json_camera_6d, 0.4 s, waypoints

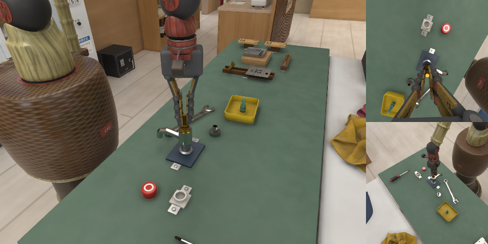R 4 -16 632, 4 81 58, -100 0 7, 9. Camera 1302, -4 -82 -58
{"arm": {"position": [0.004, -0.016, 0.632], "rotation": [-0.055, 0.580, -0.813, -0.998, -0.002, 0.066], "gripper": 0.009}}

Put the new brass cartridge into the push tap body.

{"arm": {"position": [0.004, -0.005, 0.639], "rotation": [-0.044, 0.575, -0.817, -0.998, 0.002, 0.055], "gripper": 0.032}}
